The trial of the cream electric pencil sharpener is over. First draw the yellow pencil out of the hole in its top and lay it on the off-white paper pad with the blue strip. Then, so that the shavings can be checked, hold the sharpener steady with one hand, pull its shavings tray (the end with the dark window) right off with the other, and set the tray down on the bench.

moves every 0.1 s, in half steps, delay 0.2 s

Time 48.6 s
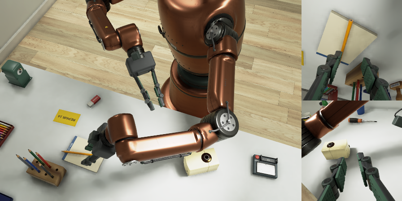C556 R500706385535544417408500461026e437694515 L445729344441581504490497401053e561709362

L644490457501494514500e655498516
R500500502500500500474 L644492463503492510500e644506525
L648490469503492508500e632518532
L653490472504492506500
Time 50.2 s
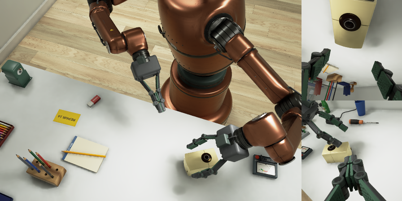C556 R508707377533543416407500463000e443693507 L538719338436577494510500401090e632722387

R596514402498510500500 L581504541504482468500e561428538
R594520402496510498500 L550508529502486474500e540438526
R586526398496510498500 Le519460511
R574532405496510498500
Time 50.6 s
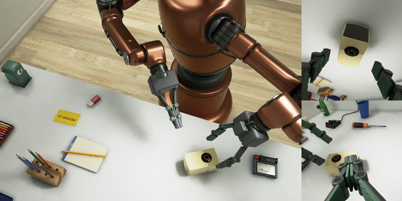C556 R523710362530542414406499467000e458690492 L553719345450586489520500402090e642713394

R553530420
R535524446498508500500
R516514469 L500500502502500500500
R505506486498504500500
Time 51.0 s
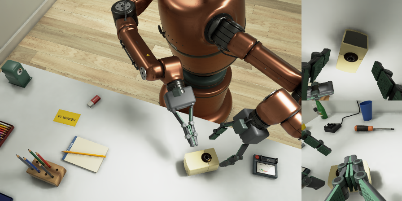C556 R532714349527541413405500470000e470691484 L554720345453588489522499402090e643710395

hold
hold
R500498502 L500498502
hold
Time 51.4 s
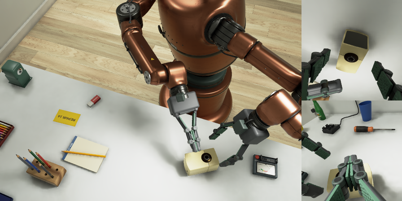C556 R533716346525541412404500472000e475692481 L554720345453588490522500402090e643710395

hold
R500508500 L498508500
R500520496 L496522498
R501538492 L492542497500502500500
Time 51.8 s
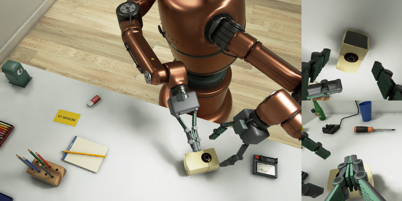C556 R534716347525540412404500472000e475691481 L554720345453588490522500402090e643710395

R501550488500502500500 L488556495
R503556488 L488564495500502498500
R501552490 L488566495
R502544494 L490560497
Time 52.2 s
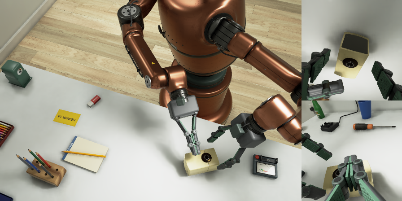C556 R534722345525541412404500473000e477695480 L553728345453588490521500402090e643713396

R502536498 L490552499
R500526500 L494540498
R500520502 L494528500
hold
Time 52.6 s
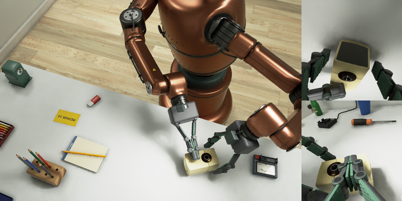C556 R534728344525540412404500473000e478699480 L551736344454588490521500402090e644716397

hold
hold
R500520500 L500502498500502500460
L500500498500502500460
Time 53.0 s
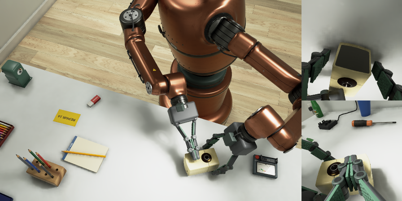C556 R534728344525538411404500473000e478699480 L551738344454588490521500402090e644717397

L500500498500500500460
L500500498500500500460
L500500498500500500460
L500502500500500500460
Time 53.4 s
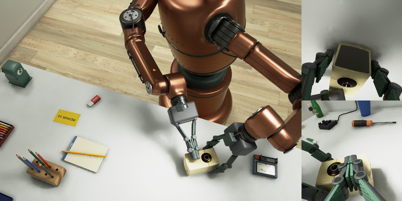C556 R534728344525538411404500473000e478699480 L551738344454588490520500402069e644717397

L500502500500500500490
L500502500500500500490
L500502500500500500490
hold
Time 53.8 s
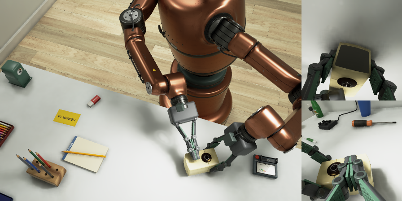C556 R534728344525538411404500473000e478699480 L551738344454588490520500402064e644717397

hold
hold
R500524500 L504502500
R500528500 L508500501
L516500503
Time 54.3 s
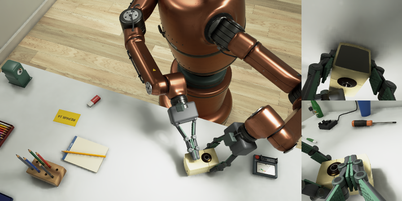C556 R534728344525538411404500473000e478699480 L551738344454588490520500402063e644717397

L524500504
R498528500 L535500508
L547500511
L557500510
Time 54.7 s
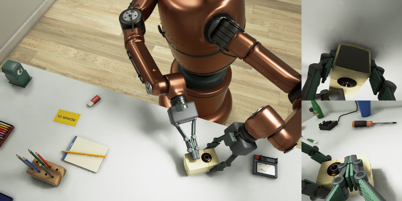C556 R535728344526537411404501472000e478700480 L552738345454588490520500402063e645718399

L557500510
R472528496 L555500511
L547500509
L532500506
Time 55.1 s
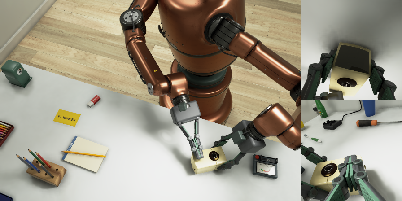C556 R537728345527537411404501471000e478700480 L559738346453588490520500402063e648719404

R476528494
hold
R478528493 L514502501
hold
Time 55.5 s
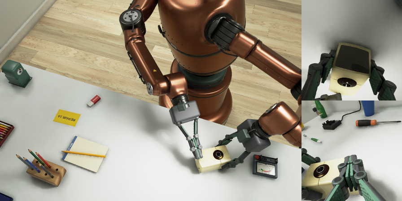C556 R537728345527537411404502471000e478701480 L562738347453588490520500402063e649720405

hold
R482522495 L510502501
R486518497 L508500501
R492510499 L504500502
R496504500 L502498500
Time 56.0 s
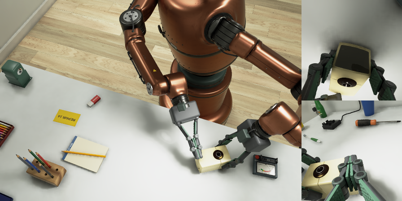C556 R536728345527537411404502471000e478700480 L562738347453588490520500402063e649720405

R498494502
R498486502 L500498500
R496484500 L492498499
R494484500 L480498497
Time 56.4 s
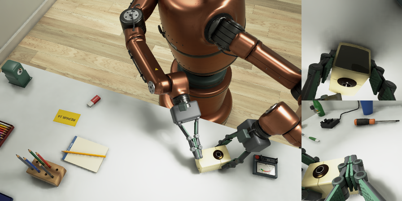C556 R536728345525540412404500473000e478698480 L562738347453588490520500402063e649720405

R492490499 L468498494
R488496497 L459500491
R488498497 L455500491
R488500497 L455500491
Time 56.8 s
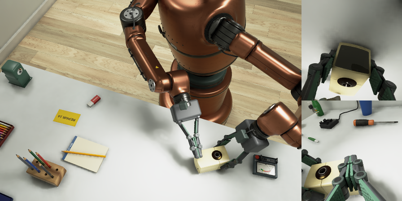C556 R535725345524541412404500473000e478697480 L559738346454588490520500402063e648718402

R490502497 L457500491
R490506497 L463500492
R494512498 L476500496
R498520500
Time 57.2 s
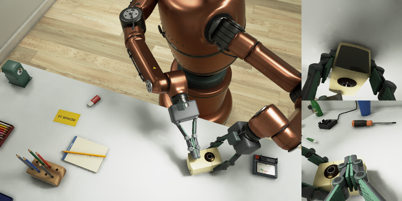C556 R534725344524541412404500473000e478697480 L552738344454588490520500402063e644717398

R500526502
R500530502 L496500500
R500538502
R500548502
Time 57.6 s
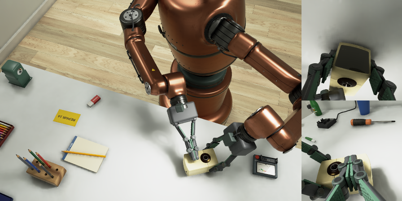C556 R533727344524540412404500473000e478699480 L550738344454588490520500402063e644717397

R500558502
R500564500
R500566500
hold
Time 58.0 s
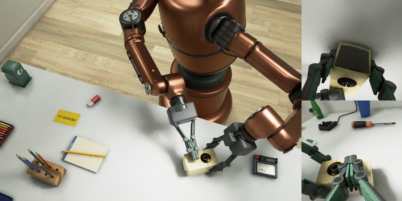C556 R533728344525536410404500473000e477701481 L550738344453588490520499402063e644717397

hold
hold
R496566498 L500496500
R494566498 L504496502
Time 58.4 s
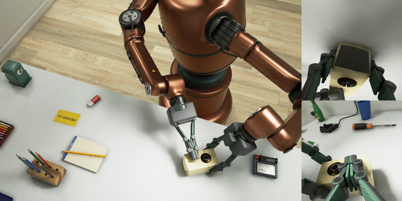C556 R533728344525533409404500473000e477702481 L550738344453588490520499402063e644717397

R490566497 L514496503
R486568497 L522496505
R482568495 L533496508
R478570495 L541496509
R476570494 L532498506
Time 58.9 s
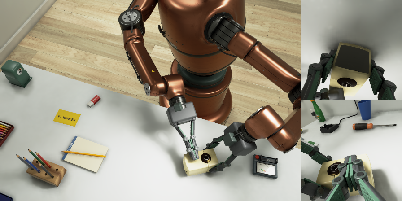C556 R533728344527533409404501472000e477703481 L551738344454588490520499402063e645717398

L528502502
L524508499
R478570493 L518506497
L510506495
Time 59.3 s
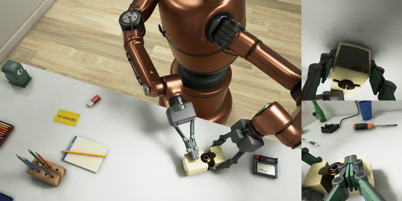C556 R533728344527533409404501472000e477703481 L557737346454588490520499402063e648718402

R476570494
L500506494
hold
hold
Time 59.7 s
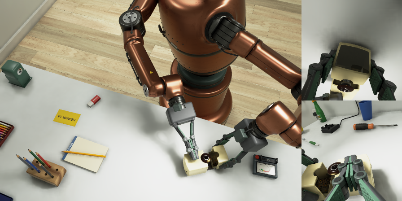C556 R533728344527533409404501472000e477704481 L559737347454588490520499402063e648718403

hold
hold
L497508490
L497510488
L497512486
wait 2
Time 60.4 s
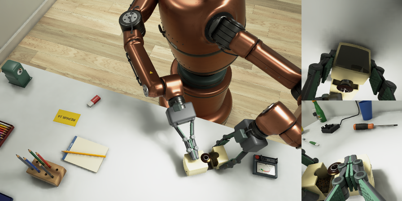C556 R533728344527533410404501471000e477704481 L559738346454588490520499402063e648718403

L496508492
hold
hold
hold
L506506496
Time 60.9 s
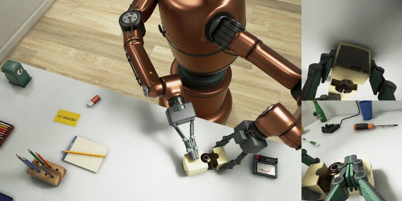C556 R533728344528533410404501471000e476704481 L559738345454588490520499402063e648719403

R478568493 L514504497
R480564495 L530504500e511510519
R482560495 L540504501e516512527
R484556497 L548506505e520514535
R488552497 L552504505e520510535
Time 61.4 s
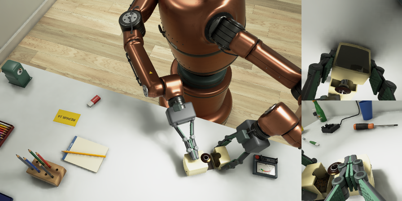C556 R533728344528533410404501471000e476704481 L563738346454588490520499402063e649720405

R490548499516506507500 L544506505
R492544499 L530508502
R494540500 L516508499
R496536500 L508508497
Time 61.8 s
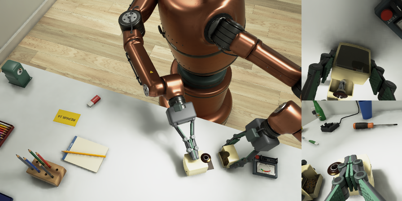C556 R533728344527535410404501472000e476702481 L570738347454588490520499402063e652721410

R496534502
L500506498
R496532502
hold
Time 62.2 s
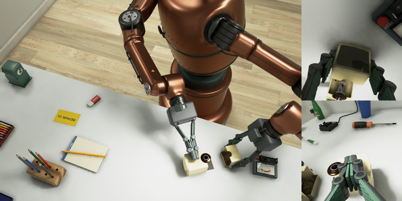C556 R533728344525536410404500473000e477701480 L571739347453588490520499402063e652722411

hold
R496528502 L498506494500500500533
R498520502 L497506492
R498508502
R498494504508502503540
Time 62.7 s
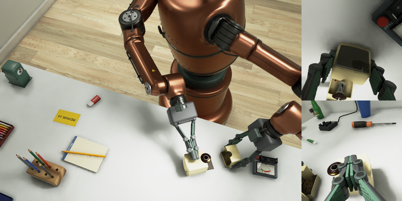C556 R533728344525537410404500473000e477701480 L571739347453588490520499402066e652722411

R497476508506500502540
R495456516504500502540e486460507 L500496500
R494436528502500500540 L500486502
R491428541502500500533 L502474502
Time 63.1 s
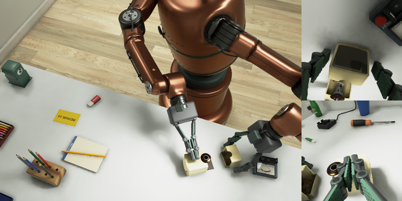C556 R533726344524540412404500473012e476698480 L571739346453588490520500402097e652722411

R484432557 L504454504
R478438572 L506432504
R475442582500500500500 L510410503
R475448586 L512398505
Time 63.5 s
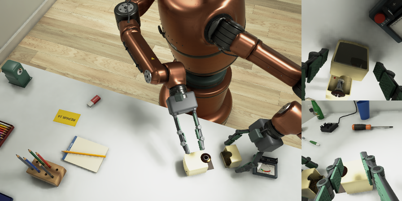C556 R531716351524541412404500474049e469689484 L571735346453588490520500402097e652718409

R479458575 L512406503
R484470559 L508424503e493464478
R490482537 L506452502
L502476502
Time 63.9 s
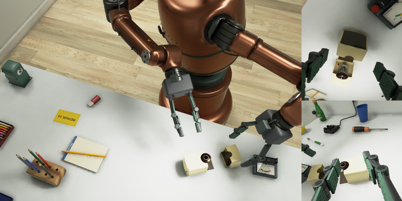C556 R528708363524540412403500474050e459684492 L573720347453588490520499402097e652710406

hold
R500500504
hold
hold
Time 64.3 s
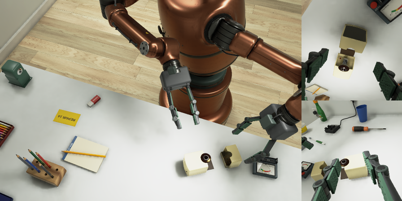C556 R527706366524541412404500474050e457683493 L574716347453588490520500402097e651709405

hold
hold
L500498502
L502496506
L503494508
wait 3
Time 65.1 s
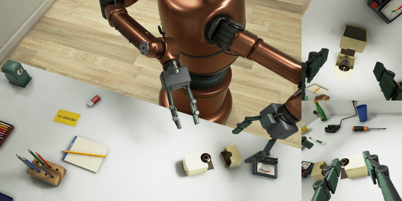C556 R527706366524541412404500474050e457683493 L574715348453588490520500402097e652709405

hold
hold
hold
hold
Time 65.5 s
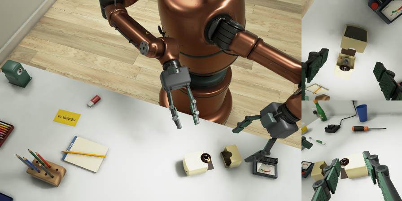C556 R527706366524541412404500474050e457684493 L574715348453588490520500402097e652709405

hold
hold
hold
hold
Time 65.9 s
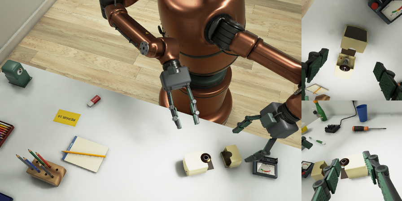C556 R527706366524541412404500474050e457684493 L574715348453588490520500402097e652709405

done
